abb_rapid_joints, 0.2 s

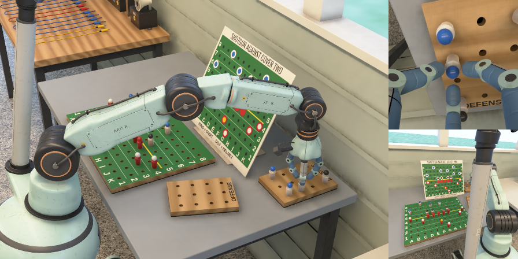R joints 22 50 42 4 76 -73, 613 -253 73, 3 -1 -100, 64 76 1, 25, tips 0 -20 146, 18 10 147, -18 10 146. Torso joints 162. Base. Camera -284 -1264 1092, 39 74 -55, 89 -46 1
MoveAbsJ [22.3,49.8,42.3,4.5,75.6,-72.8], vmax, fine, tool0;
g_MoveTo 24.8;
Set_thumb [0.0,-20.2,146.4];
Set_index [17.7,9.9,146.6];
Set_middle [-18.0,10.5,146.5];
Set_torso [162.4];
Set_base [0.0,0.0,0.0];

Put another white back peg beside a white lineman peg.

MoveAbsJ [22.3,50.1,43.4,4.5,74.1,-72.9], vmax, fine, tool0;
g_MoveTo 8.2;
Set_thumb [0.0,-11.9,145.0];
Set_index [8.6,5.3,144.6];
Set_middle [-9.2,5.3,144.5];
Set_base [0.1,0.0,0.0];
